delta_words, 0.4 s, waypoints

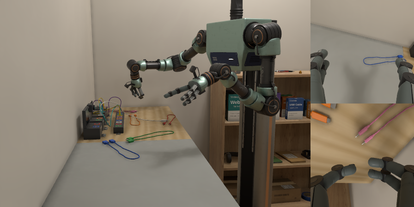R -118 319 2083, 10 92 39, -59 -27 77, 20, tips 0 -19 130, 12 18 130, -12 17 130. L 80 193 1238, -83 41 -38, -42 0 91, 126, tips 0 75 145, 12 -74 147, -12 -74 147. Base. Camera 1228, 0 17 99, 100 1 0

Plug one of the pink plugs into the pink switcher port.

R left 14 down 37 away 24 tipnear 10 cw 31 tipleft 7 close 1t500501500i500500500m500499500 L right 0 tipaway 0 B500500500
